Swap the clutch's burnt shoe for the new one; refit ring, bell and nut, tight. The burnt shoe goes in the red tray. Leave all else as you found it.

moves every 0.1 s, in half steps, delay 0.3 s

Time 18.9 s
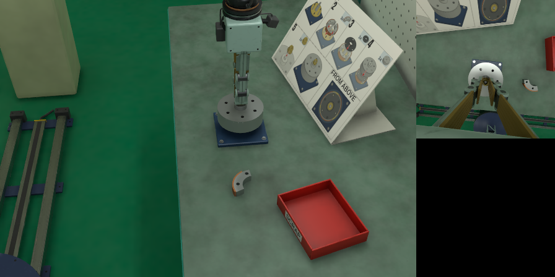C543 R514720524500600500507500400018e432553502

R500500500500500500513
hold
hold
hold
R500500500500504500500
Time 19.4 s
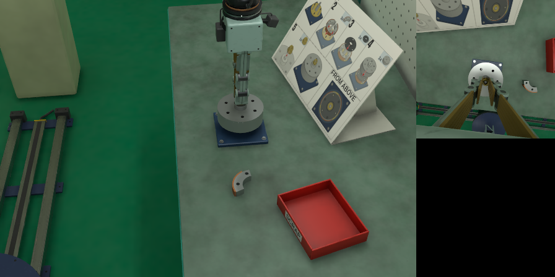C543 R514720524500600500507500400027e432553502

R500500500500520500500
R500500500500542500500
R500500500500564500500
R500500500500576500500
R500500500500582500500
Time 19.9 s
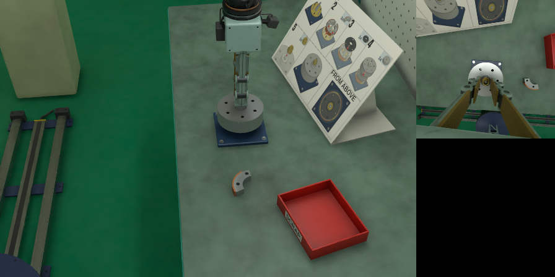C543 R514720524500600500497500400031e432553502

R500500500500584500500
R500500500500584500500
R500500500500582500500
R500500500500582500500
R500500500500582500500
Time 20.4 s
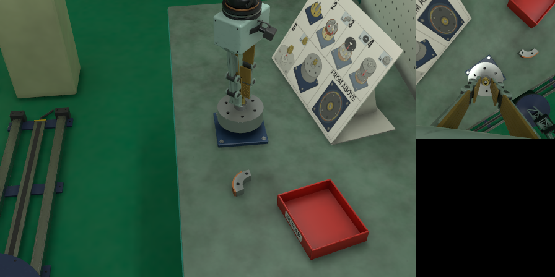C543 R514720524500600500432500427031e432553502

R500500500500582500500
R500500500500584500500
R500500500500582500500
R500500500500582500500
R500500500500582500500
